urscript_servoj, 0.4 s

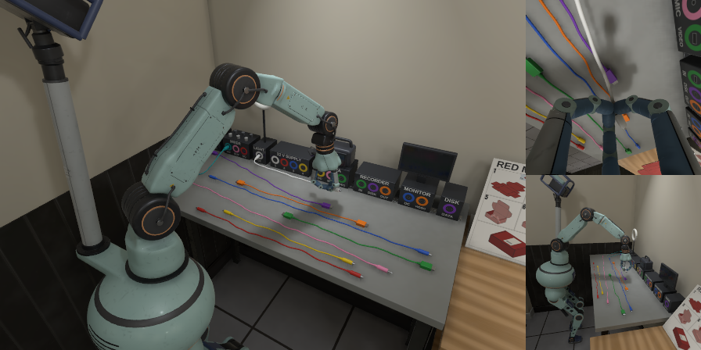R joints 25 34 86 -6 49 40, 500 -273 89, 1 -16 -99, 49 -86 14, 0, tips 0 -8 132, 6 5 134, -8 -3 132. Torso joints 269. Base. Camera -436 -607 786, 70 46 -54, 52 -85 -4
servoj([0.4306, 0.5987, 1.4939, -0.1057, 0.8503, 0.7029])
rq_move(255)
set_thumb([0.000, -0.008, 0.132])
set_index([0.006, 0.005, 0.134])
set_middle([-0.008, -0.003, 0.132])
set_torso([0.269])
set_base([0.000, 0.000, 0.0000])

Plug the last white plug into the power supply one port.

servoj([0.4421, 0.6949, 1.4921, -0.1123, 0.7481, 0.7053])
rq_move(211)
set_thumb([0.000, 0.012, 0.113])
set_index([-0.023, -0.013, 0.099])
set_middle([0.023, -0.013, 0.100])
